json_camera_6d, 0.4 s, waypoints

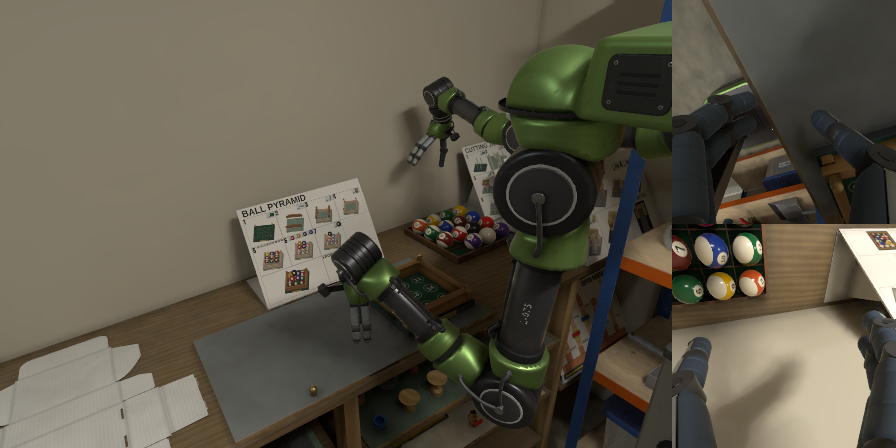R 310 -211 1450, -28 87 40, -79 2 -61, 126, tips 0 -75 146, 12 74 147, -12 74 147. L 55 235 971, 8 90 42, -4 -42 91, 47, tips 0 32 145, 12 -32 146, -12 -32 146. Base. Camera 741, -8 -90 -43
{"right": {"position": [0.310, -0.211, 1.450], "rotation": [0.539, 0.485, -0.688, -0.794, 0.023, -0.607], "gripper": 0.126, "thumb": [0.000, -0.075, 0.146], "index": [0.012, 0.074, 0.147], "middle": [-0.012, 0.074, 0.147]}, "left": {"position": [0.055, 0.235, 0.971], "rotation": [-0.996, 0.091, 0.001, -0.038, -0.422, 0.906], "gripper": 0.047, "thumb": [0.000, 0.032, 0.145], "index": [0.012, -0.032, 0.146], "middle": [-0.012, -0.032, 0.146]}, "base": [0.000, 0.000, 0.000]}

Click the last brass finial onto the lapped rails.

{"right": {"position": [0.310, -0.211, 1.450], "rotation": [0.540, 0.486, -0.688, -0.794, 0.023, -0.607], "gripper": 0.126, "thumb": [0.000, -0.075, 0.146], "index": [0.012, 0.074, 0.147], "middle": [-0.012, 0.074, 0.147]}, "left": {"position": [-0.042, 0.283, 0.908], "rotation": [-0.989, 0.121, -0.080, -0.124, -0.414, 0.902], "gripper": 0.048, "thumb": [0.000, 0.033, 0.145], "index": [0.012, -0.032, 0.146], "middle": [-0.012, -0.033, 0.146]}, "base": [0.000, 0.000, 0.000]}
